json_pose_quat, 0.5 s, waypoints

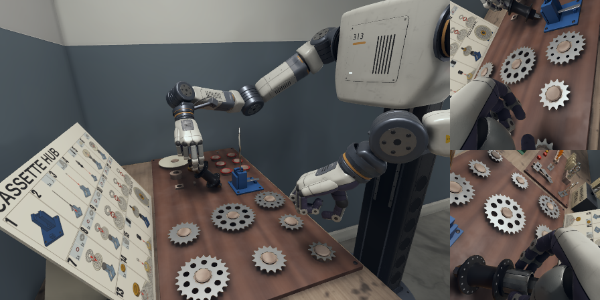R 616 -166 929, 0 0 -100, 12 99 0, 27, tips 16 24 124, 23 65 126, 5 67 124, -10 43 56, -22 42 51. L 464 172 902, 0 0 -100, -58 82 0, 10, tips 17 -29 106, 18 -65 107, 6 -43 74, -10 -40 66, -22 -39 59. Base. Camera 790 477 1210, -37 -87 -34, -91 40 -5
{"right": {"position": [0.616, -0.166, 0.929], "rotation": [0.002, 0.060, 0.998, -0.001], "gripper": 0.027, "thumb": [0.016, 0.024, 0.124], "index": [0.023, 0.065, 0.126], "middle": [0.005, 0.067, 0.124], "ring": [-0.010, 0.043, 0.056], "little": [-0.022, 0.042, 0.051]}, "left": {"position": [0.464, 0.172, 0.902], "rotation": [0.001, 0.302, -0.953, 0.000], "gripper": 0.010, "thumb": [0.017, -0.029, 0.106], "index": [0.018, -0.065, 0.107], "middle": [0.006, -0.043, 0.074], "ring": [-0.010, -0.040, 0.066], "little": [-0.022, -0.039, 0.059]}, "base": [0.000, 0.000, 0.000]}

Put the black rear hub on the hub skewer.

{"right": {"position": [0.572, -0.161, 0.975], "rotation": [0.000, 0.059, 0.998, -0.001], "gripper": 0.011, "thumb": [0.016, 0.047, 0.118], "index": [0.022, 0.055, 0.122], "middle": [0.005, 0.057, 0.121], "ring": [-0.010, 0.044, 0.056]}, "left": {"middle": [0.006, -0.043, 0.073], "ring": [-0.010, -0.040, 0.065], "little": [-0.021, -0.039, 0.059]}}
